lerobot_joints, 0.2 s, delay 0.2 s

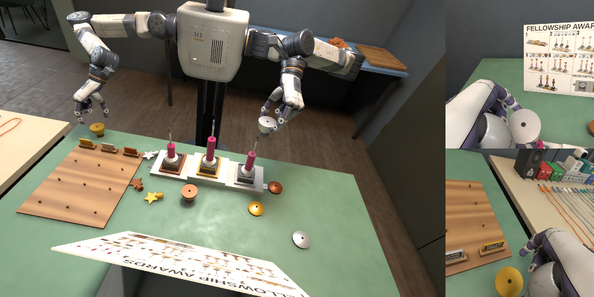R joints 24 82 -34 133 40 -78 102, 460 -368 870, 18 18 -97, 71 -70 0, 46, tips 15 5 124, 15 88 125, 7 43 74, -10 40 66, -21 39 60. L joints 97 67 -77 119 67 -78 92, 554 257 1061, 22 -39 -89, -87 -50 0, 31, tips 15 -15 124, 15 -76 125, 6 -45 63, -10 -42 56, -22 -42 51. Torso joints 614. Base. Camera 1067 156 1417, -72 -2 -69, -14 98 12
{"right_j1.pos": 24.1, "right_j2.pos": 82.5, "right_j3.pos": -33.8, "right_j4.pos": 133.1, "right_j5.pos": 40.0, "right_j6.pos": -77.6, "right_j7.pos": 101.8, "right_grip.pos": 48, "right_thumb_x.pos": 15.1, "right_thumb_y.pos": 5.1, "right_thumb_z.pos": 124.2, "right_index_x.pos": 15.1, "right_index_y.pos": 88.2, "right_index_z.pos": 125.1, "right_middle_x.pos": 6.6, "right_middle_y.pos": 43.4, "right_middle_z.pos": 73.8, "right_ring_x.pos": -9.8, "right_ring_y.pos": 39.9, "right_ring_z.pos": 66.3, "right_little_x.pos": -21.1, "right_little_y.pos": 38.6, "right_little_z.pos": 59.9, "left_j1.pos": 97.0, "left_j2.pos": 67.3, "left_j3.pos": -76.7, "left_j4.pos": 119.5, "left_j5.pos": 67.4, "left_j6.pos": -77.6, "left_j7.pos": 92.0, "left_grip.pos": 32, "left_thumb_x.pos": 14.8, "left_thumb_y.pos": -14.7, "left_thumb_z.pos": 124.3, "left_index_x.pos": 15.0, "left_index_y.pos": -76.0, "left_index_z.pos": 125.4, "left_middle_x.pos": 6.2, "left_middle_y.pos": -45.1, "left_middle_z.pos": 62.8, "left_ring_x.pos": -10.5, "left_ring_y.pos": -41.9, "left_ring_z.pos": 56.3, "left_little_x.pos": -21.9, "left_little_y.pos": -41.6, "left_little_z.pos": 51.2, "t1.pos": 614.3, "forward.pos": 0.0, "left.pos": 0.0, "turn_left.pos": 0.0}

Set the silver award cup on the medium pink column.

{"right_j1.pos": 24.1, "right_j2.pos": 82.5, "right_j3.pos": -33.8, "right_j4.pos": 133.1, "right_j5.pos": 40.0, "right_j6.pos": -77.5, "right_j7.pos": 101.8, "right_grip.pos": 48, "right_thumb_x.pos": 15.2, "right_thumb_y.pos": 5.1, "right_thumb_z.pos": 124.0, "right_index_x.pos": 15.2, "right_index_y.pos": 88.2, "right_index_z.pos": 125.0, "right_middle_x.pos": 6.6, "right_middle_y.pos": 43.4, "right_middle_z.pos": 73.1, "right_ring_x.pos": -9.9, "right_ring_y.pos": 40.0, "right_ring_z.pos": 66.0, "right_little_x.pos": -20.9, "right_little_y.pos": 38.6, "right_little_z.pos": 59.9, "left_j1.pos": 96.0, "left_j2.pos": 64.5, "left_j3.pos": -77.0, "left_j4.pos": 118.9, "left_j5.pos": 65.4, "left_j6.pos": -77.6, "left_j7.pos": 94.9, "left_grip.pos": 16, "left_thumb_x.pos": 15.3, "left_thumb_y.pos": -27.6, "left_thumb_z.pos": 122.4, "left_index_x.pos": 16.3, "left_index_y.pos": -64.5, "left_index_z.pos": 123.3, "left_middle_x.pos": 6.3, "left_middle_y.pos": -44.9, "left_middle_z.pos": 63.0, "left_ring_x.pos": -10.5, "left_ring_y.pos": -41.8, "left_ring_z.pos": 56.4, "left_little_x.pos": -21.4, "left_little_y.pos": -41.7, "left_little_z.pos": 51.3, "t1.pos": 614.3, "forward.pos": 0.0, "left.pos": 0.2, "turn_left.pos": 0.0}
